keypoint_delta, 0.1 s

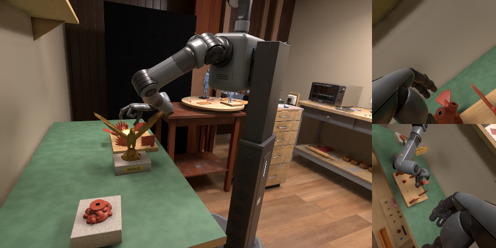R -40 74 1501, -12 98 12, -68 0 -73, 43, tips 17 17 123, 26 77 125, 6 76 124, -13 40 67. L -295 337 1122, -46 87 -19, 80 50 33, 69, tips 17 -4 124, 28 -91 125, 6 -89 125, -13 -40 66. Base. Camera 476, 2 29 96, 100 -7 0

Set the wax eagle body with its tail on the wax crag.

R500500500t500500500i500500500m500500500r500500500 L490521496497497498506503501t500498500i500502500m500505500r500500500
